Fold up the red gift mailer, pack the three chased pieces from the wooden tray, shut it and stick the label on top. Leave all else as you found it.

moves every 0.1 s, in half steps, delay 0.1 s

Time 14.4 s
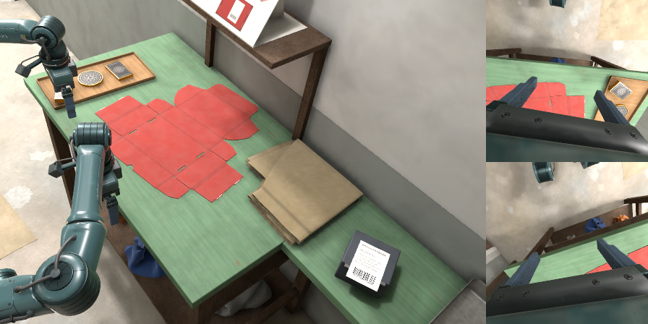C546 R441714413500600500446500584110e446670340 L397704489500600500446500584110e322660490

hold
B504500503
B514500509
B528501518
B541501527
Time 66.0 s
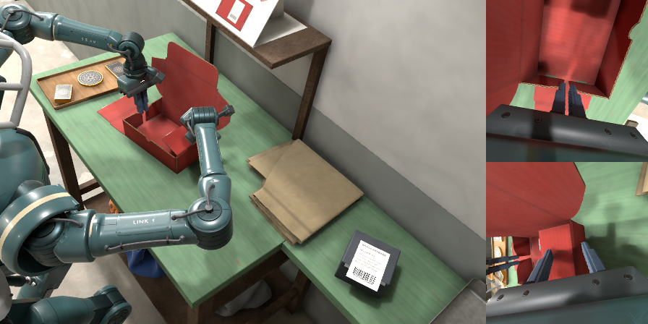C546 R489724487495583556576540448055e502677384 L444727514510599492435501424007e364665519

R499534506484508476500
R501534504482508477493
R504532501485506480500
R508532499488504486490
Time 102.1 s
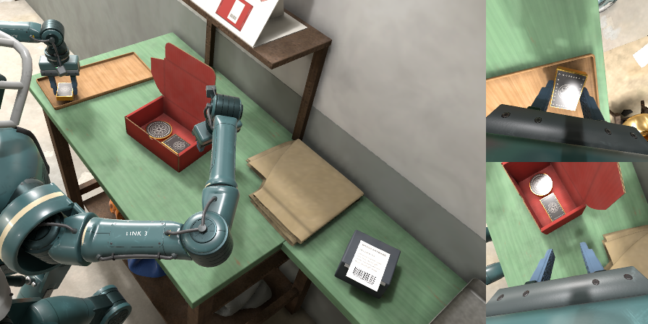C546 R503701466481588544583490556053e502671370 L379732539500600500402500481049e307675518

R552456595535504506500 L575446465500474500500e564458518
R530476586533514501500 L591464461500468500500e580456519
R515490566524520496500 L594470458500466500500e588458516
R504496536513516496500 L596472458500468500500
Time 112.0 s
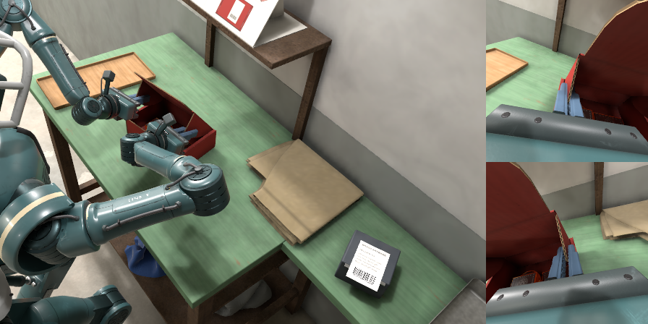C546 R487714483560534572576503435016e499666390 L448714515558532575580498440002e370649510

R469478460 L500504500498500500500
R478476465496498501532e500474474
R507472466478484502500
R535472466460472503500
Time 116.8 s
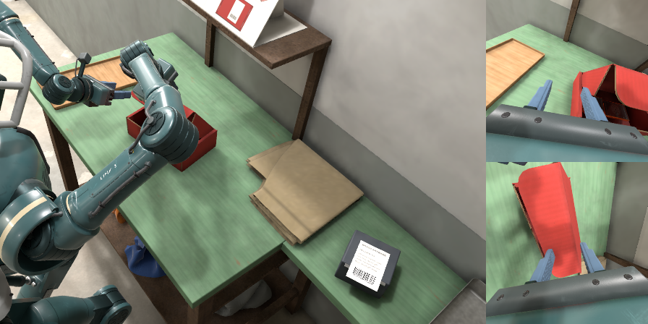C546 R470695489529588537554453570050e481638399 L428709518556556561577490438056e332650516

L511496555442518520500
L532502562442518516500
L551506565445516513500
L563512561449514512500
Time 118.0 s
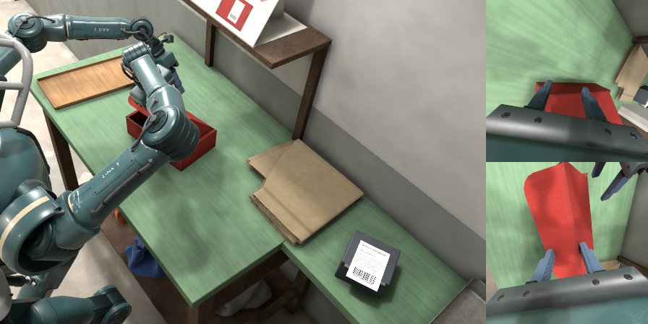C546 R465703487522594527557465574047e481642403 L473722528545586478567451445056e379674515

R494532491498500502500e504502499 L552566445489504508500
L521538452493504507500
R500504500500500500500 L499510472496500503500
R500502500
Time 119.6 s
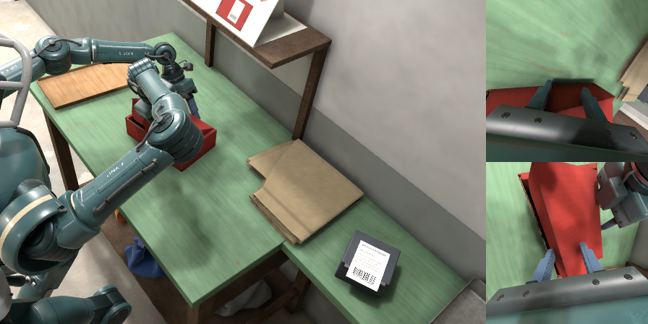C546 R467715489520594527557467575051e483646407 L481733516540587470568450447056e388680510

R500526498
R497522494500500500500
R492516489491500506506
R489506484486500510513 L500502498
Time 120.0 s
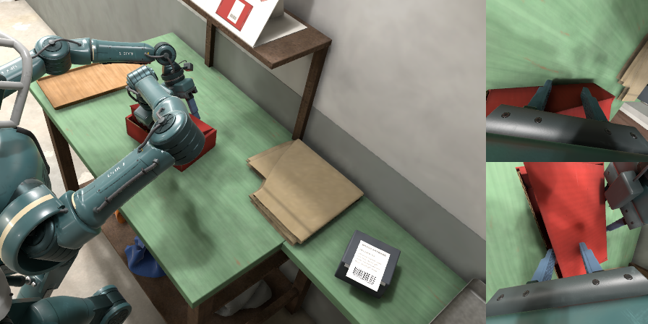C546 R466719488520594527557466575049e483648407 L481733516540587470568450447056e388680510

R489500484484500513500
R487500484482500513504
R485510482476500516500
R485522482475500518500
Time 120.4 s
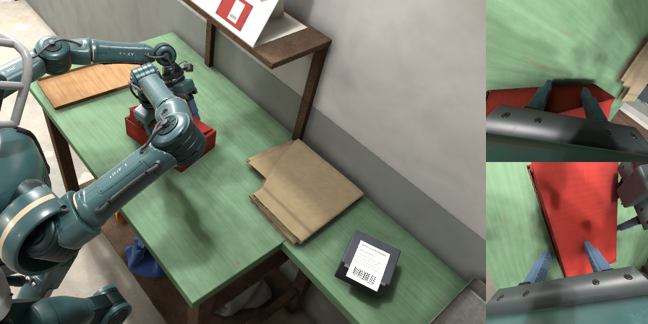C546 R464719485512598515560481578064e484650409 L481733516540587469568450447056e388680510

R490528486477500518500
R492526491482500515500
R495522495489500508500
R498516498
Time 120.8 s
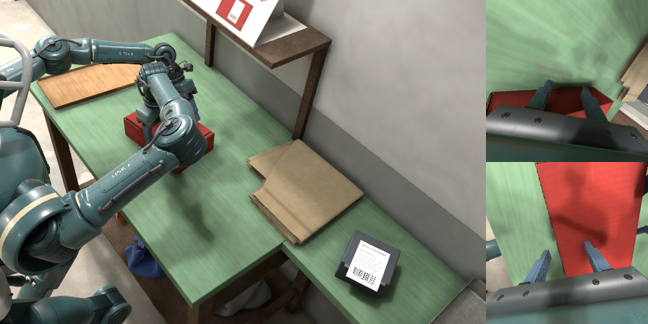C546 R462723483500600501561499579064e484655412 L481733516540587470569450447056e388680510

R500512498
hold
hold
R506456499498502500466e491478493 L477470522508500497474
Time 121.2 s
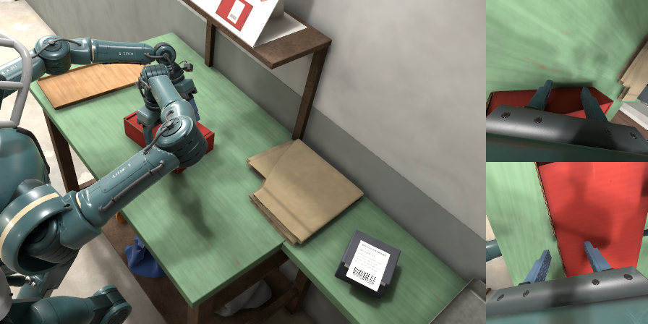C546 R462725483501600501561499579064e485655413 L481733516540587470568450447056e388680510

R517410495500504500500e491460479 L451438545515500493500
R543410469508502497500e511460442 L427422548520500497500
R575450437511498492500 L421432535517500503500
R596478417514498490500 L416436530517498507500e422434517
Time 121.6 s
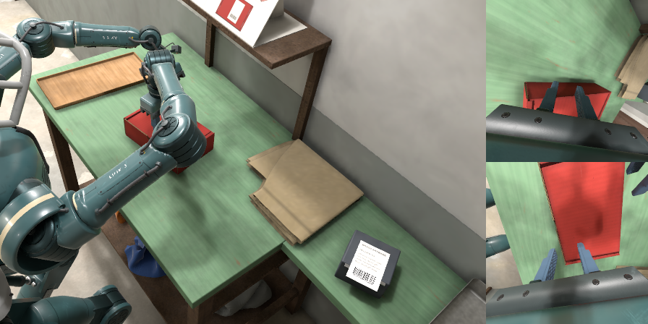C546 R471710476503600505562494578031e487648401 L468720524541589480568455441030e372669517

R596484415514496490500 L411436529518498509500
R593488414514496490500 L405444516516498510500
R597492413514496490500 L399458502514498512500
R597492413514496490500e518532377 L394478485512498512500
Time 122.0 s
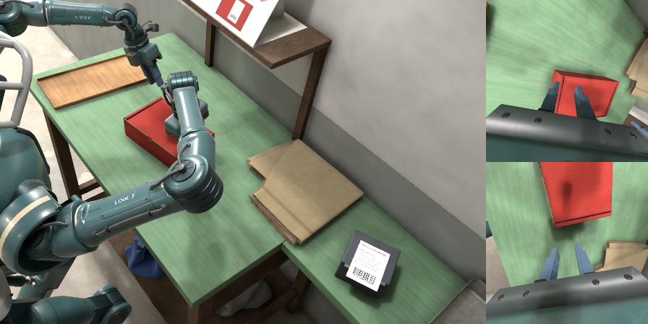C546 R491707458510598517559481579030e495652375 L448708528536593492571467438030e354657519

R595490413514496490500e509536383 L400492472510498513500
R593490414513498490500e502546388 L436500478506498509500
R595490413513498490500e497558395
R597490413514496490500e490562402
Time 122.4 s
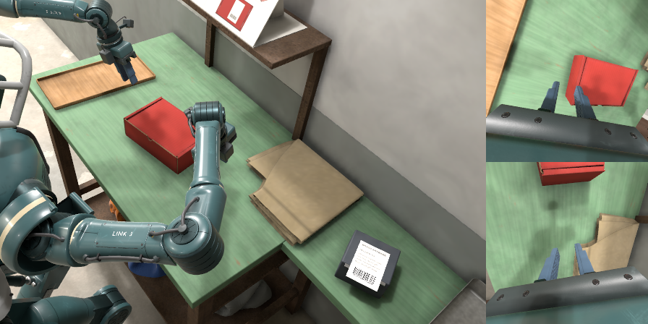C546 R511705439516595527555468577030e496662351 L434707524531595497574474437030e342653518

R595490413514496490500e483562410
R593490414514496490500e479560422 L500500498
R595492413514498490500
R595494413514498490500
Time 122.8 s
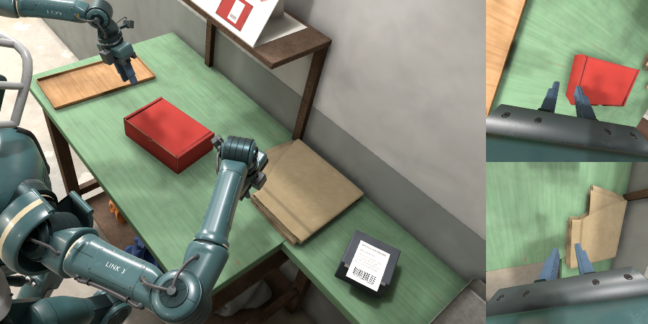C546 R531703421522590539550456575030e492675333 L435707524531595497574474437030e343653518

R595498413514496490500
R594504416514496490500
R594510416514496490500
R593510414514496490500
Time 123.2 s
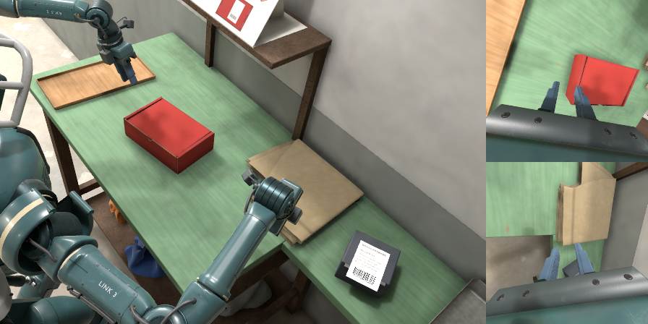C546 R553705401528582550543443570030e488685325 L435707524531595497574474437030e343653518

R595510413514496490500
R594510416514496490500
R592510418514496490500
R590510420514496490500
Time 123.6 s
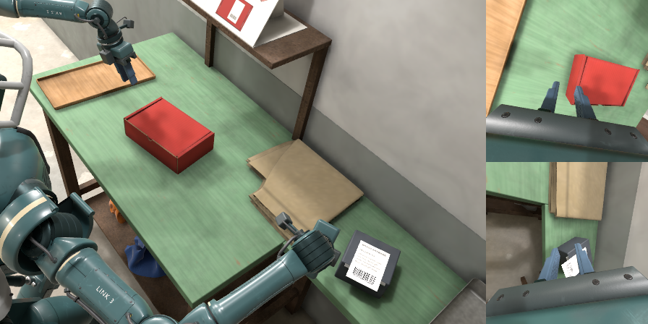C546 R570706385531575558538434565030e487686324 L435707524531595497574474437030e343653518

R589510423514496490500
R574508435511498492500
R557506452509498492500
R533504476
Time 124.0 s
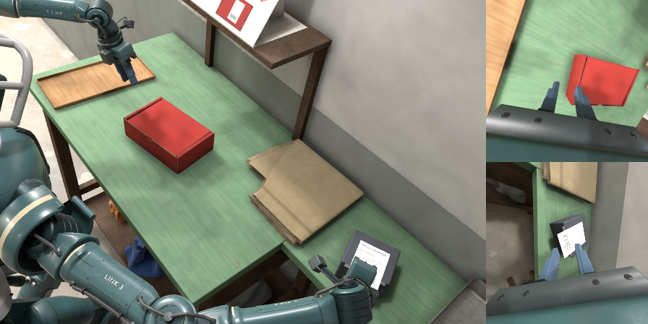C546 R586708370535567565532426559030e492681333 L435707524531595497574474437030e343653518

hold
hold
hold
R500500500
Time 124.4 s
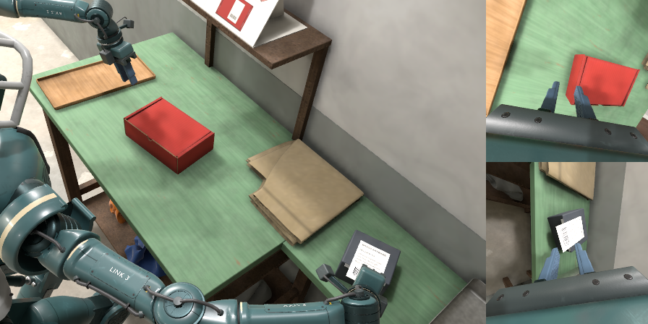C546 R587708369535567565531426559030e493680335 L435707524531595497574474437030e343653518

hold
R503510504504500497497
R509534515513500494500
R512556522519500491500
R514564524521500491500
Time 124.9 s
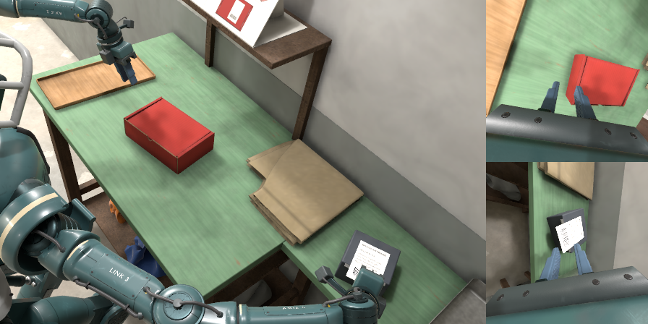C546 R588713371537562569529422555027e493683333 L435707524531595497574474437030e343653518

R514554524521500491500
R517534528515500491500
R515516530509500494500
R512504524
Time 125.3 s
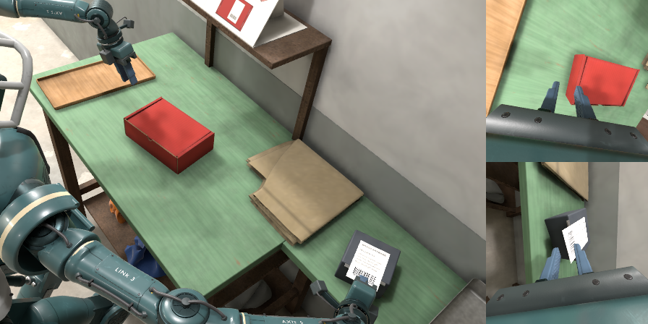C546 R592722376541551576524414545027e495686337 L435707524531595497574474437030e343653518

R509502515500500500495
R506500509
hold
hold
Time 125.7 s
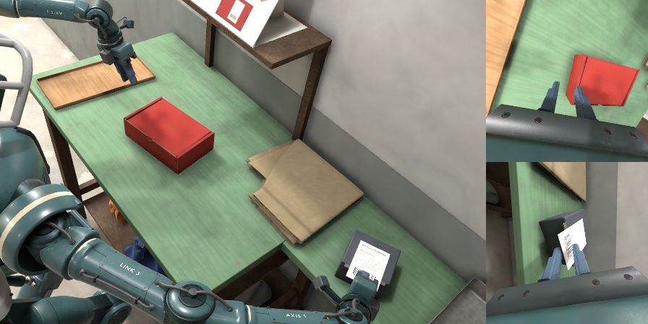C546 R593723379541550576523413544022e496686339 L435707524531595497574474437030e343653518

R500500500500500500478
hold
hold
hold
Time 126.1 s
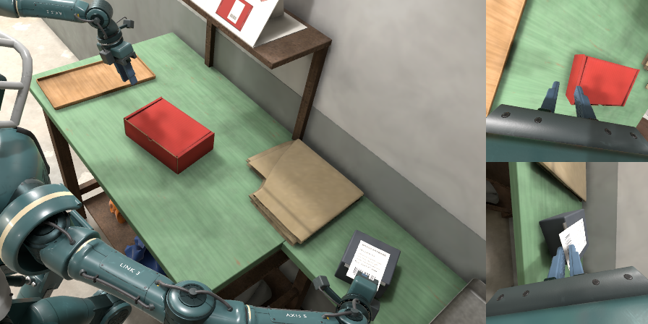C546 R593722379541550576523413544004e496686339 L435707524531595497574474437030e343653518

hold
R500516502496500503500
hold
hold
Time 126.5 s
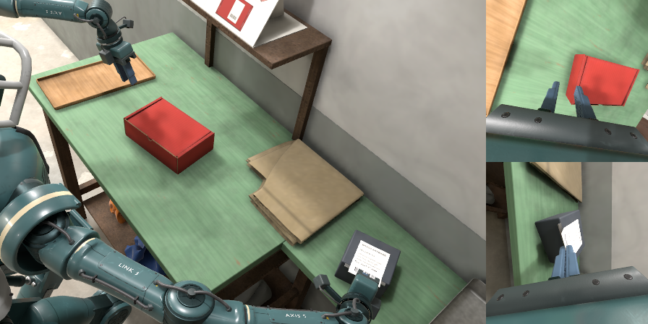C546 R593720379542547577522412542000e496686339 L434707524531595497574474437030e343653518

hold
R494508491
R489494480
R480466465
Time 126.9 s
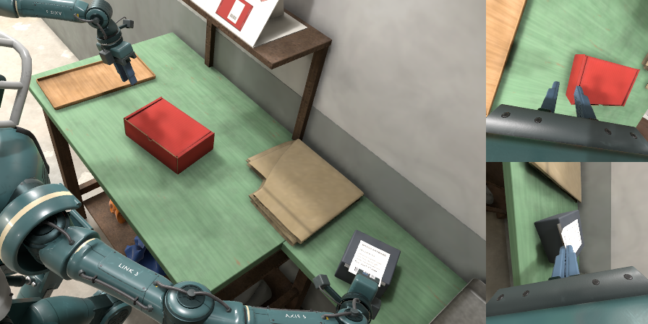C546 R593720379542548577522412542000e495686337 L435707524531595497574474438030e343653518

R474430454494500503500
R473404470489500506500
R470398489483500509500
R456426517487502506500
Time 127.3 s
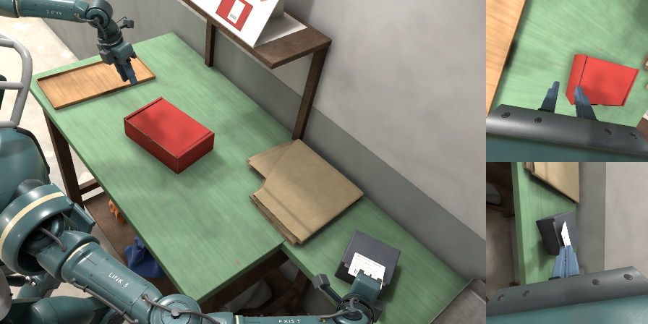C546 R587702372540555573526417548000e491683330 L435707524531595497574474437030e343653518

R440466544
R429492560498504500500
R417496574500504500500
R409498586502504500500
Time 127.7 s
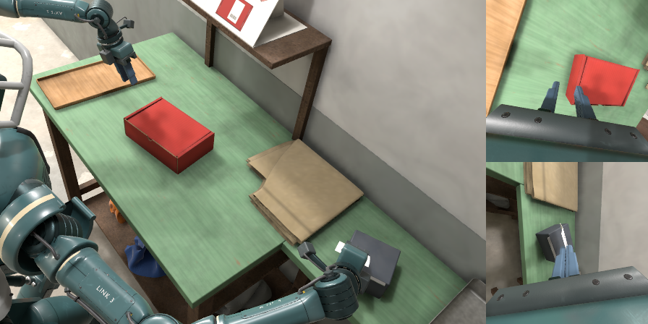C546 R575698382541558571528418550000e484689320 L435707524531595497574474437030e343653518

R403500589502504500500e469532473
R401502591502504500500
R403500591
R403504591500502500500
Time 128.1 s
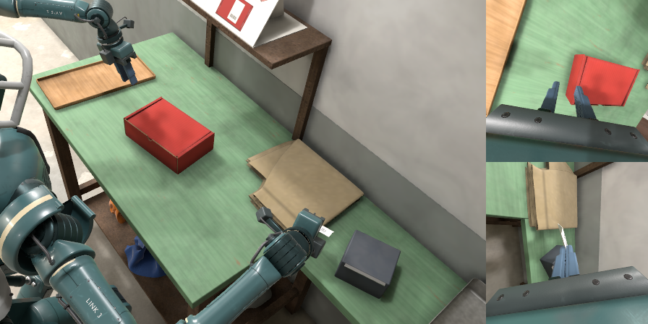C546 R555698401544556570529417548000e479693316 L435707524531595497574474437030e343653518

R403502591502504500500
R401502591502504500500
R403500591502504500500
R405500589502504500500
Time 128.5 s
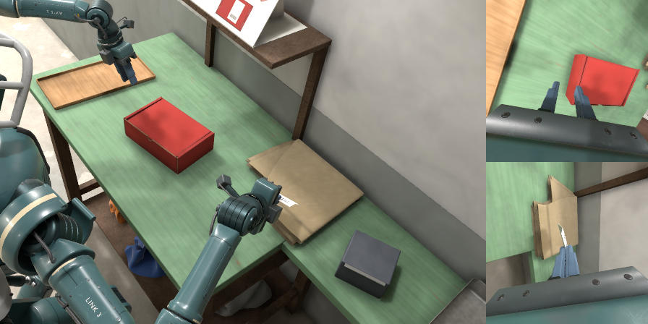C546 R535698420546556569530417547000e481690318 L435707524531595497574474437030e343653518

R405500589502504502500
R403502591502504502500
R405504591502504500500e551448577
R405506591504504499500e552442593
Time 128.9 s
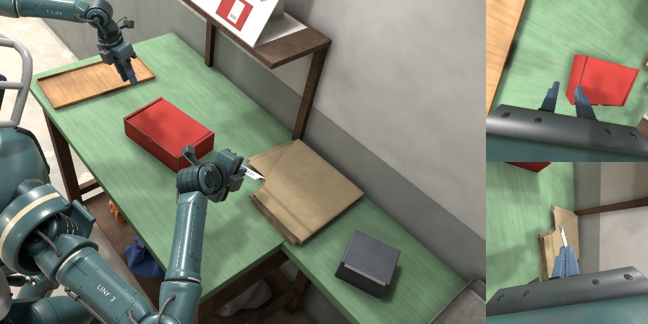C546 R515698439548555568531417545000e491682331 L435707524531595497574474437030e343653518

R407504590504504499500e549438612
R406510592504504499500e544442633
R406508592504504499500e531442649
R404508593504504499500e514448662
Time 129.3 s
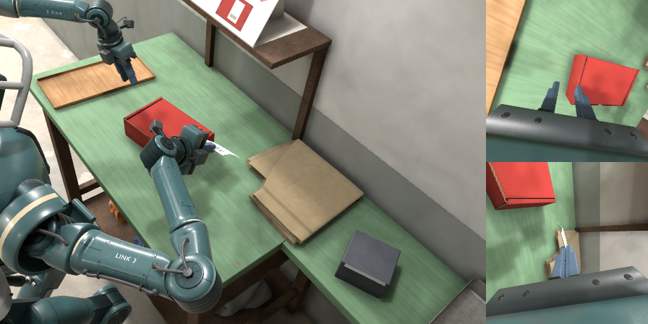C546 R495699458551553568531415543000e500669358 L435707524531595497574474437030e343653518

R406508592504504499500e497456665
R406510592504504499500e481466665
R406510592e461474660
R411508586502502500500
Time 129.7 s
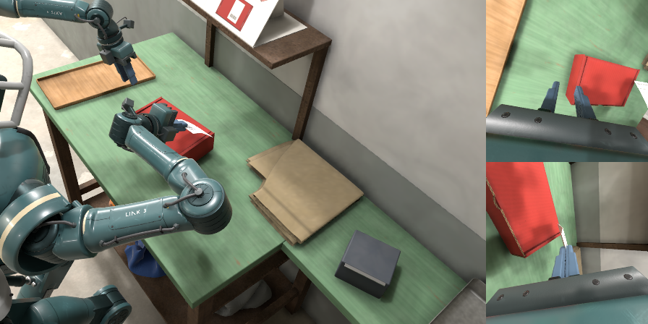C546 R476701478554551567532414540000e497661392 L435707524531595497574474437030e343653518

R428508569502502500500
R449506547502502500500
R475502522
R493500507
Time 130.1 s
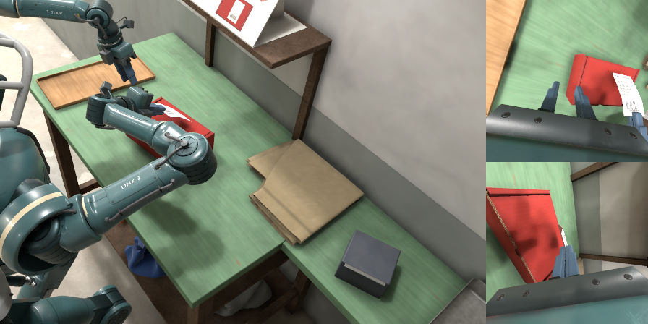C546 R462703491555550566532413538000e489660409 L435707524531595497574474437030e343653518

hold
R500500500
R500510500502498498500 L512502496501500504500
R499542504505498495500 L547506480502502512500
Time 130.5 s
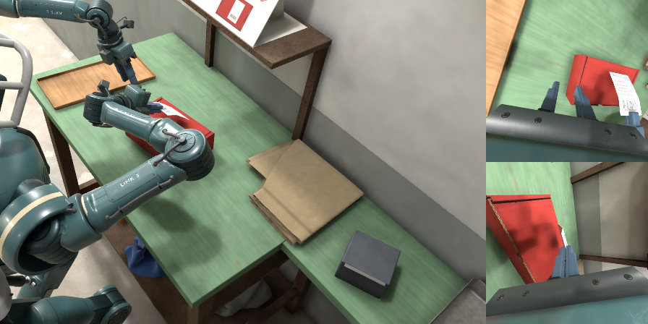C546 R462703491555550567531413538000e489661409 L435707524530595497574475438030e344653518

R495566505507496495500 L583512464503502520500
R491566497506498497500 L600514457504500524500
R488548488 L596518456504500524500
R488534486 L592526453504500522500
